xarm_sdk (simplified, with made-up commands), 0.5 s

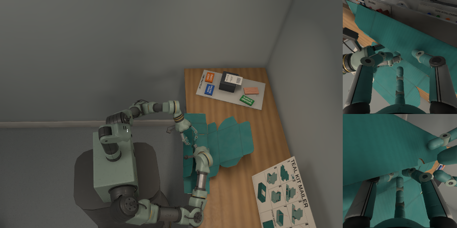R 482 151 871, 12 64 -76, 46 64 61, 11, tips 0 -12 145, 12 7 147, -12 7 147. L 431 194 924, 35 -59 -73, -38 63 -68, 45, tips 0 39 150, 22 -13 147, -22 -13 147. Base. Camera 180 -570 2356, 10 56 -82, 98 -17 0
right.set_servo_cartesian([482.0, 150.6, 871.4, 141.0, -12.6, 154.2])
right.set_gripper_position(63)
right.move_thumb(0.0, -12.0, 145.1)
right.move_index(12.3, 6.8, 146.7)
right.move_middle(-12.0, 6.9, 146.7)
left.set_servo_cartesian([431.1, 193.7, 923.6, -137.1, -0.3, -149.1])
left.set_gripper_position(267)
left.move_thumb(0.0, 39.3, 150.2)
left.move_index(22.3, -12.9, 146.7)
left.move_middle(-22.4, -12.8, 146.7)
base.move(0.0, 0.0, 0.0)

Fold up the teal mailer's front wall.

right.set_servo_cartesian([480.6, 149.4, 860.5, 141.8, -12.8, 154.0])
right.set_gripper_position(161)
right.move_thumb(0.0, -36.8, 152.4)
right.move_index(12.2, 7.2, 146.0)
right.move_middle(-12.0, 7.1, 146.7)
left.set_servo_cartesian([398.6, 204.1, 937.7, -126.5, -0.1, -149.4])
left.set_gripper_position(247)
left.move_thumb(0.0, 32.2, 148.3)
left.move_index(22.6, -13.0, 147.0)
left.move_middle(-22.4, -12.6, 147.0)
base.move(0.0, -0.1, 0.0)
